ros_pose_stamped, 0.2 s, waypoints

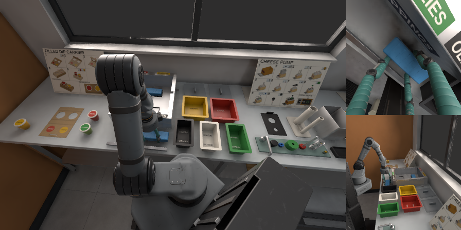R 373 -62 34, 4 -5 -100, 67 -74 6, 78. Base. Head -42 52. Camera -3 118 738, 46 -41 -79, -67 -74 0
pose: {position: {x: 0.3733, y: -0.0624, z: 0.0344}, orientation: {x: 0.934, y: 0.357, z: 0.011, w: 0.029}}
gripper: {position: 0.0778}
base: {forward: 0.0000, left: 0.0000, turn_left: 0.000}
head: {pan: -0.734, tilt: 0.903}

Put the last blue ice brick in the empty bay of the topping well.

pose: {position: {x: 0.3733, y: -0.0624, z: 0.0744}, orientation: {x: 0.934, y: 0.357, z: 0.014, w: 0.028}}
gripper: {position: 0.0692}
base: {forward: 0.0001, left: 0.0002, turn_left: -0.001}
head: {pan: -0.736, tilt: 0.904}
